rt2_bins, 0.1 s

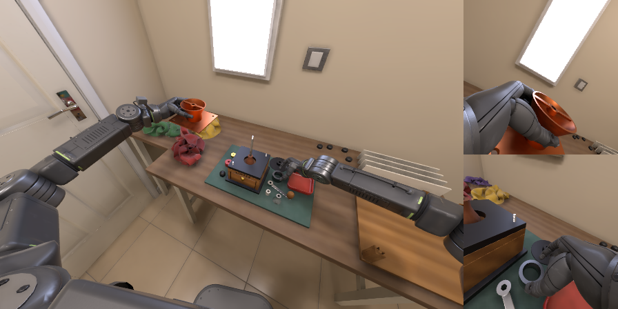R 579 -121 55, 0 44 -90, 100 0 0, 32, tips 13 8 105, 13 68 105, 5 37 55, -8 35 49, -18 34 44. L 626 250 291, 15 -96 -23, -98 -12 -15, 63, tips 12 1 105, 17 -81 106, 3 -67 106, -10 -72 102, -24 -83 88. Base. Camera 135 15 573, 70 12 -70, 18 -98 0

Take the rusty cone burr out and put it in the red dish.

0 128 128 144 128 128 131 165 128 128 128 128 128 128 128 128 128 128 128 128 128 128 128 128 128 128 128 128 128 102 128 128 128 128 128 128 128 128 128 128 128 128 128 128 128 128 128 128
